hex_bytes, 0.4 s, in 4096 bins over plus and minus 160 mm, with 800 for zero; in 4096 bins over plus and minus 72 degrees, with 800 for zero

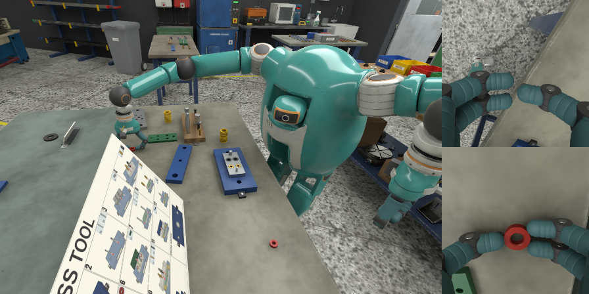R -342 555 756, 0 100 1, -98 0 -18, 21, tips 0 -19 128, 12 19 129, -12 19 130. L 346 376 295, 0 100 1, -81 0 -59, 3, tips 0 11 129, 12 -10 131, -12 -10 131. Base. Camera 553, 2 57 82, 100 -3 0

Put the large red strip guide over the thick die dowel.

7FD7FE7C8800800800E1680080E8058007EF7FE8007EF7FE800800800800800800F8E800800800800800800800800800800800800
